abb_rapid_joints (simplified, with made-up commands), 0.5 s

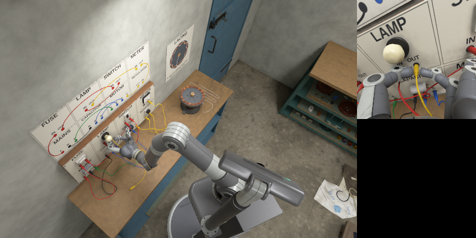R joints -43 47 4 119 35 -82 132, 590 475 1092, 81 56 -15, 47 -78 -41, 13, tips 0 -19 158, 30 121 161, 0 18 160, -30 123 159. Torso joints 886. Base. Camera -119 443 2381, 47 -26 -85, -38 -92 7
MoveAbsJ [-43.1,47.3,3.7,119.3,35.5,-81.6,132.2], v10, fine, tool0;
g_MoveTo 13.5;
Set_thumb [0.0,-19.1,157.8];
Set_index [30.3,120.6,160.7];
Set_middle [0.0,17.6,159.7];
Set_ring [-30.3,122.9,158.5];
Set_torso [886.1];
Set_base [0.0,0.0,0.0];

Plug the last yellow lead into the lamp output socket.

MoveAbsJ [-42.9,46.7,4.2,121.2,35.9,-82.6,132.8], v30, fine, tool0;
g_MoveTo 14.0;
Set_thumb [0.0,-19.7,157.8];
Set_index [30.3,131.7,149.0];
Set_middle [0.0,17.7,160.0];
Set_ring [-30.3,124.5,157.2];
Set_base [-0.3,0.0,0.0];
